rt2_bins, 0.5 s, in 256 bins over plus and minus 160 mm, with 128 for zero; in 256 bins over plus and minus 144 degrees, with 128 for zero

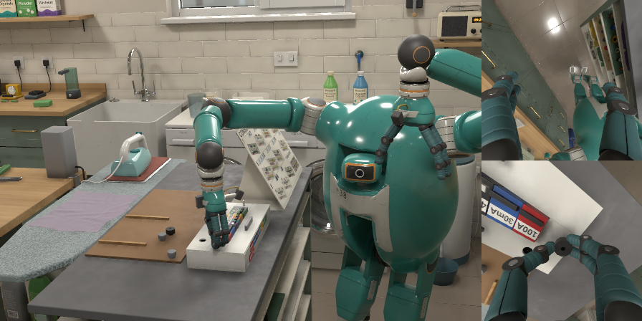R 533 -177 971, -1 1 -100, 39 92 1, 16, tips 0 -17 144, 12 15 146, -12 17 147. L 409 306 1241, 0 0 -100, 0 -100 0, 126, tips 0 75 145, 12 -74 147, -12 -74 147. Base. Camera 1508 881 1647, -68 -67 -30, -69 72 -5

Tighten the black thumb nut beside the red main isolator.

0 127 129 128 127 128 75 253 128 128 128 128 128 128 128 128 128 128 128 128 128 128 128 0 128 128 128 128 128 128 128 128 128 128 128 128
